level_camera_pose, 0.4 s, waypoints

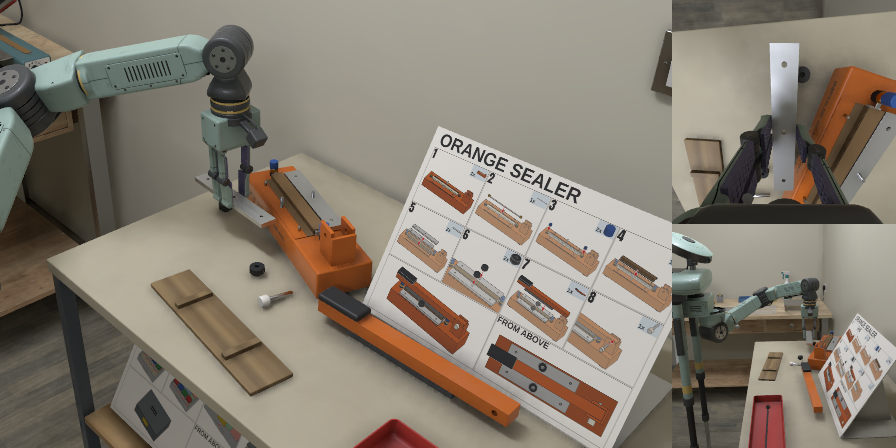R -151 705 1216, 0 100 -1, 76 0 65, 30. Base. Camera 1630, 2 53 85, 100 -3 0
R462676554500600499576500565030 B500500500

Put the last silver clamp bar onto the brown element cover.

R479668553500600499589500546024
